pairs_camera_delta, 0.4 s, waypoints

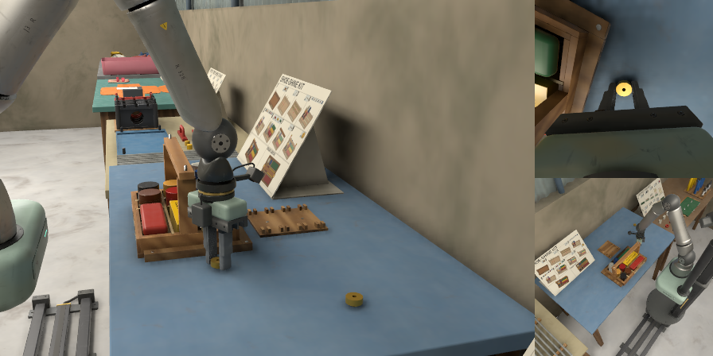R -89 148 1008, 0 96 28, 71 20 -68, 27. Base. Camera 441, 0 -96 -28

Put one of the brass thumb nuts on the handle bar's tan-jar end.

position x=+0 y=-13 z=-4 grip=-27 | base forward=+0 left=+0 turn_left=+0.0
